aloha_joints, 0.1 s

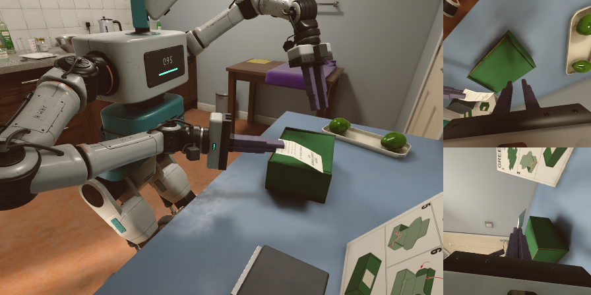R joints 67 63 -92 136 -24 -52 -172, 526 -128 151, 92 39 -7, -8 -1 -100, 0. L joints 128 24 -121 82 -60 59 15, 593 82 196, 35 -24 -91, 55 83 -1, 26. Torso joints 257. Base. Camera 610 -674 438, -34 81 -48, 92 39 1
[2.234, 0.414, -2.112, 1.432, -1.047, 1.030, 0.265, 0.20, 1.171, 1.102, -1.609, 2.379, -0.426, -0.907, -3.004, 0.00, 0.257, 0.000, 0.000, 0.000]

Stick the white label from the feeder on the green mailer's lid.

[2.233, 0.416, -2.112, 1.433, -1.047, 1.028, 0.264, 0.20, 1.294, 0.840, -1.737, 2.355, -0.352, -1.211, -3.016, 0.00, 0.258, 0.000, 0.000, 0.000]
